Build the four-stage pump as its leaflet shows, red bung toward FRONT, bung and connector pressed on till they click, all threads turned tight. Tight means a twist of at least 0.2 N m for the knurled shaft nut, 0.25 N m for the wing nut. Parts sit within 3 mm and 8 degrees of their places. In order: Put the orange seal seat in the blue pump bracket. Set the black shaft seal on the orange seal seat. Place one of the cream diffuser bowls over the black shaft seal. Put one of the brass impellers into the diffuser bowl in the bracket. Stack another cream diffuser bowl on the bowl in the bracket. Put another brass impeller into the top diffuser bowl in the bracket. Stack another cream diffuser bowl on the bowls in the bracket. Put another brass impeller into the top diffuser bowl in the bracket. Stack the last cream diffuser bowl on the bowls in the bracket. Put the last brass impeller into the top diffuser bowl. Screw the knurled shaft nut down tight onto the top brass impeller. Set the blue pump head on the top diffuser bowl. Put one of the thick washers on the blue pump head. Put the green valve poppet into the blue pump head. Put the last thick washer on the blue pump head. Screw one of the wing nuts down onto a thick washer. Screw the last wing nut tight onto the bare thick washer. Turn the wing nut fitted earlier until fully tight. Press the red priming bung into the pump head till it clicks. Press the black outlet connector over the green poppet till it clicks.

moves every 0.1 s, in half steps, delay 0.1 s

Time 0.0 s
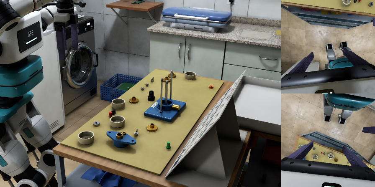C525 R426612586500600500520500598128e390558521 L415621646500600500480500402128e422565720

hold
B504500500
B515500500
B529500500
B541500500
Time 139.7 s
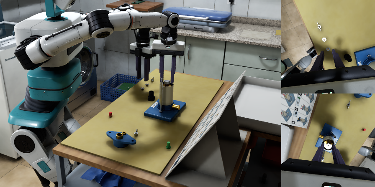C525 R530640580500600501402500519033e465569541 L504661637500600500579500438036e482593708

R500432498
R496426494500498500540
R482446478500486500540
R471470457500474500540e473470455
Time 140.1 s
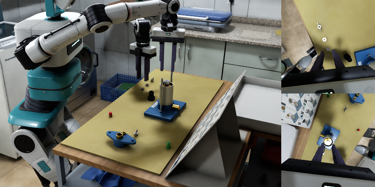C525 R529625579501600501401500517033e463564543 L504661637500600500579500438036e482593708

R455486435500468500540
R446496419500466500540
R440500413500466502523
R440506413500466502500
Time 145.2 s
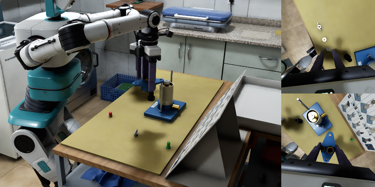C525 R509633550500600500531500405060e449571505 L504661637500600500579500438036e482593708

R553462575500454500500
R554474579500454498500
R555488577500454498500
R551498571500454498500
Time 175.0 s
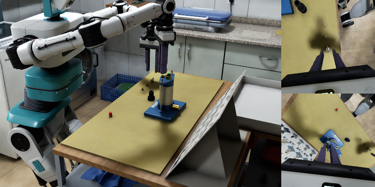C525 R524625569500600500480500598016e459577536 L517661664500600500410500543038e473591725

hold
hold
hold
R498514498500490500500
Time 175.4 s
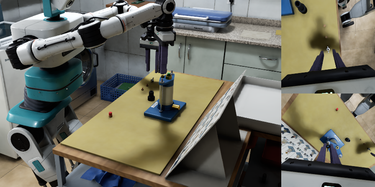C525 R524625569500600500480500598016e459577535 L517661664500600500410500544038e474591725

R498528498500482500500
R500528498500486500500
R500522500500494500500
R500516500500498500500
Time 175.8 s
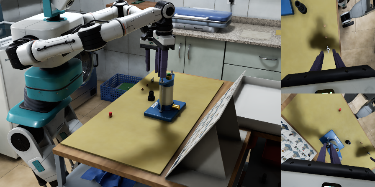C525 R523629568500600500472500596016e459579533 L517661664500600500410500544038e474591725

R500514500500506500500
R500510500500546500500
R500504500500588500500
R502502498500604500500
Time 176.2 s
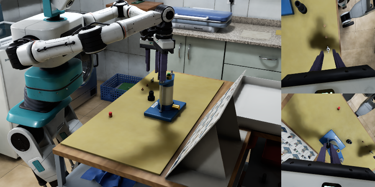C525 R523633568500600500486500599016e459580532 L517661664500600500410500544038e474591725

R502502498500608500500
R500502498500608500500
R500502498500608500500
R500502498500608500500
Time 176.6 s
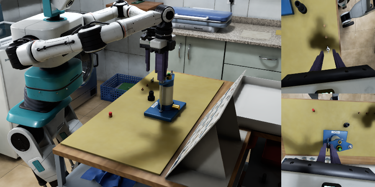C525 R523633569500600500562500578016e459580532 L517661664500600500410500544038e474591725

R500502498498608500500
R500502496498608500500
R500502496500608500500
R500502496500610500500e496488500
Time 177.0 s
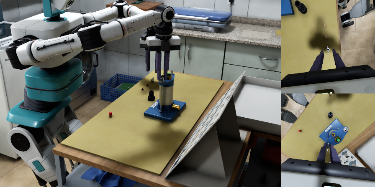C525 R523633569500600500600500506016e459579532 L517661664500600500410500544038e474591725

R498502496500610500500
R498502498498608500500
R498502498498608502500
R498502498500608502500
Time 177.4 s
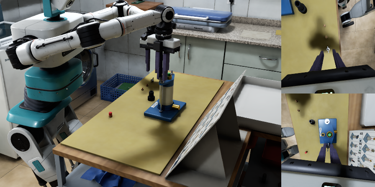C525 R524633569500600500571500430016e458576532 L517661664500600500410500544038e474591725

R498502498500608500500
R498502498500608500500
R498502498500608502500
R498502498500608502500
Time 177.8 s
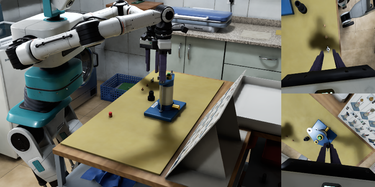C525 R524633568501600500496500400016e458575533 L517661664500600500410500544038e474591725

R498502498500608500500
R498502500500608500500
R498502500500608502500e496484508
R498502500500608502500
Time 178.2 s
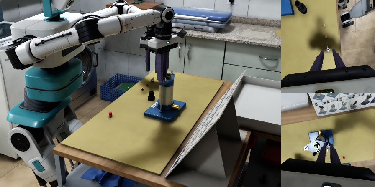C525 R524633568501600500423501436016e457573533 L517661664500600500410500544038e474591725

R498502500500608502500
R498502500500608502500
R500502500500608502500
R500502500500608502500
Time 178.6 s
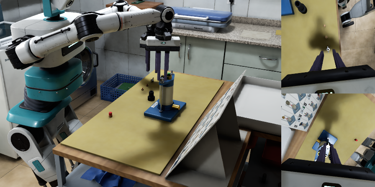C525 R523633568500600500400500504016e456570534 L517661664500600500410500544038e474591725

R500502500498600500500
R500500500498562500500
hold
R500500500500502500500
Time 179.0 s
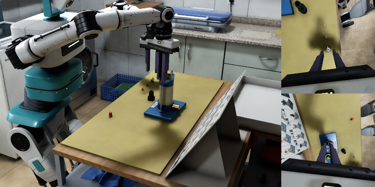C525 R523633568500600500432500574016e456569536 L517661664500600500410500544038e474591725

hold
R500500500500500500530
hold
hold
hold
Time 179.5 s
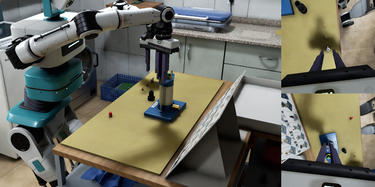C525 R523633568500600500433500574018e456568536 L517661664500600500410500544038e474591725

hold
hold
R500500500500492500500
R500500500500454500500
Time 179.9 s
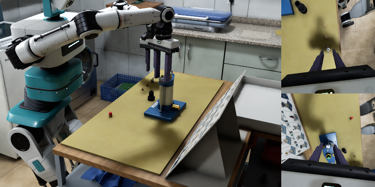C525 R523633568500600500433500574046e456568536 L517661664500600500410500544038e474591725

R500502500500412500500
R500502500500396500500
R500500500500394500500
R500500500500392500500
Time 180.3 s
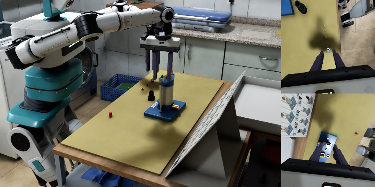C525 R523633568500600500402500518046e456570535 L517661664500600500410500544038e474591725

R502500500500392500500
R502500500500392500500
R500500500500392500500
R500500498500392500500
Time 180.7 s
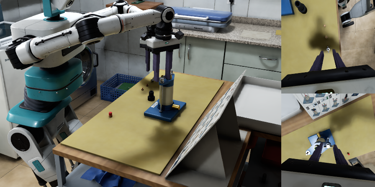C525 R523633568500600500421500438046e457573534 L517661664500600500410500544038e474591725

R500500500500394500500
R500500500500394500500
R500500500500392500500
R500500500500392500500
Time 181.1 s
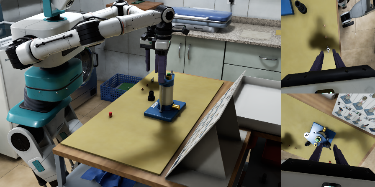C525 R523633568500600500492500400046e458575533 L517661664500600500410500544038e474591725

R500500500500392500500
R500500500500392500500e498502498
R500500500500392500500
R500500500500392500500
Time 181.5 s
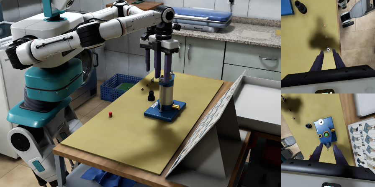C525 R523633568500600500561500421046e458577532 L517661664500600500410500544038e474591725

R500500500500394500500
R500500500500394500500
R500500500500392500500
R498502500500392502500
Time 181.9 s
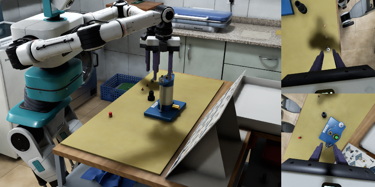C525 R523633568500600500600500502046e459578532 L517661664500600500410500544038e474591725

R500500500500392500500
R500500502500392500500
R500500500500392500500
R500500500500392500500
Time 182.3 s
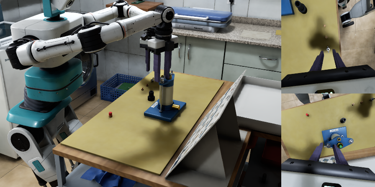C525 R523633568500600500573500568046e459580532 L517661664500600500410500544038e474591725

R500500500500394500500
R500500500500394500500
R500500500498400500500
R500500500498438500500
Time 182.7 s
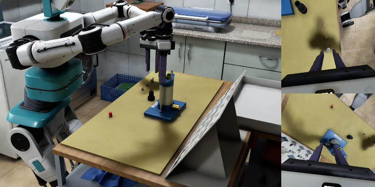C525 R523633568500600500489500599046e460581532 L517661664500600500410500544038e474591725

R500500500500480500500
hold
R500500500500500500460
R500500500500500500460
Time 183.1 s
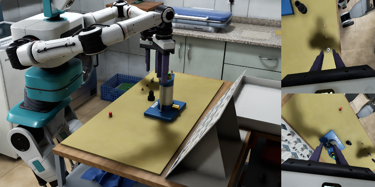C525 R523633568500600500472500596046e460582532 L517661664500600500410500544038e474591725

R500500500500500500460
R500500500500500500460
R500500500500500500478
hold
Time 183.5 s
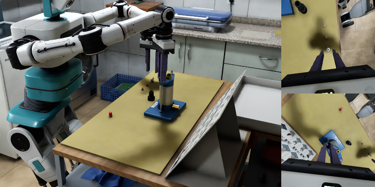C525 R523633568500600500471500596015e460582532 L517661664500600500410500544038e474591725

R500500500500508500500
R500500500500548500500
R500500498500588500500
R500500498500604500500e498490500
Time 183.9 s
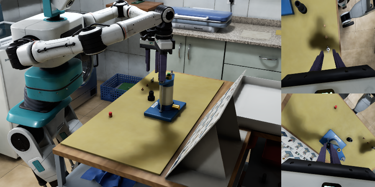C525 R523633568500600500487500599015e460581532 L517661664500600500410500544038e474591725

R500500498500608500500
R500500498500608500500
R500500498500608500500
R500500498500608500500
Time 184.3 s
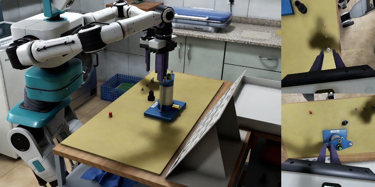C525 R523633569500600500563500577015e459580532 L517661664500600500410500544038e474591725

R500500498500608500500
R500500498500608500500
R500500498500608500500
R500500498500608500500
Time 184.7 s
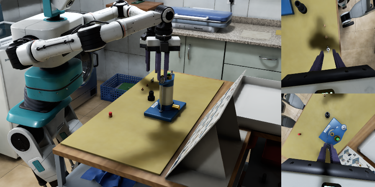C525 R523633569500600500600500495015e459579532 L517661664500600500410500544038e474591725

R500500498500608500500e496486502
R498500498500610500500
R498500498500610500500
R498500498500608502500
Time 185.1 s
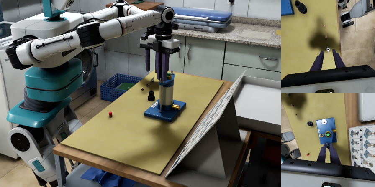C525 R524633569501600500562500422015e458577532 L517661664500600500410500544038e474591725

R498500498500608502500
R498500498500608500500
R498500498500608500500
R498500498500608500500
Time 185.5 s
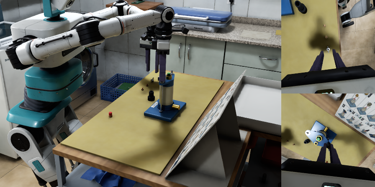C525 R524633568501600500494500400015e458575533 L517661664500600500410500544038e474591725

R498500498500608500500
R498500500500608502500
R498500500500608500500
R498500500500608500500e494484504
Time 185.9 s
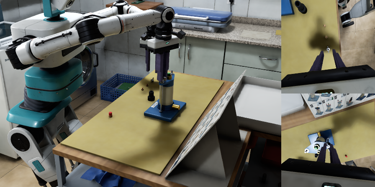C525 R524633568500600500416500446015e457574533 L517661664500600500410500544038e474591725

R498500500500608500500
R498500500500608500500
R500500500500608502500
R500500500500608500500
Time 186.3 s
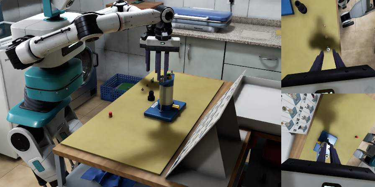C525 R523633568500600500401500516015e456571534 L517661664500600500410500544038e474591725

R500500500500600500531
R500500500500560500500
hold
hold
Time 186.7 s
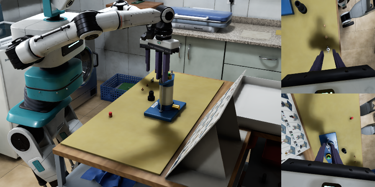C525 R523633568500600500433500575034e456569536 L517661664500600500410500544038e474591725

hold
hold
hold
R500500500500454500500
R500500500500408500500
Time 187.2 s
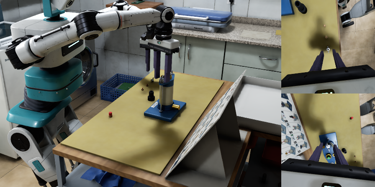C525 R523633568500600500429500571046e456569536 L517661664500600500410500544038e474591725

R500500500500394500500
R500500500500392500500
R500500500500392500500
R500500500500392500500
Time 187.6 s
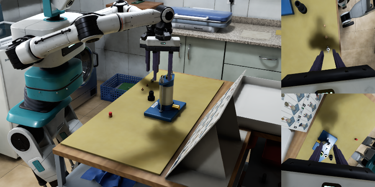C525 R523633568500600500400500497046e457571534 L517661664500600500410500544038e474591725

R500500498500392500500
R500500500500392500500
R500500500500392500500
R500500500500392500500
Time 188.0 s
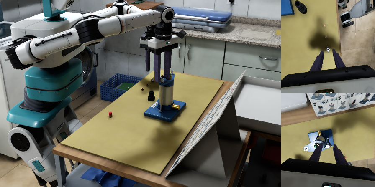C525 R523633568500600500436500423046e457574533 L517661664500600500410500544038e474591725

R500500500500394500500
R500500500500394500500e500502500
R500500500500392500500
R500500500500392500500
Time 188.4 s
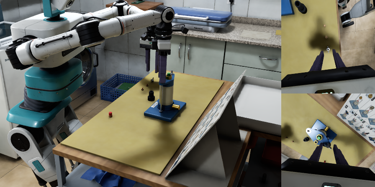C525 R523633568500600500513500401046e458575533 L517661664500600500410500544038e474591725

R500502500500392500500
R500500500500392500500
R500500500500392500500
R500500502500392500500
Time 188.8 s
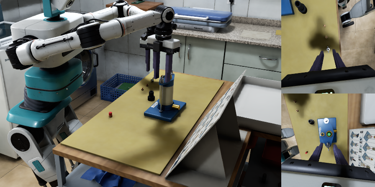C525 R523633568500600500582500443046e458577532 L517661664500600500410500544038e474591725

R500500500500394500500
R500500500500394500500
R500500500500392500500
R500500500500392500500
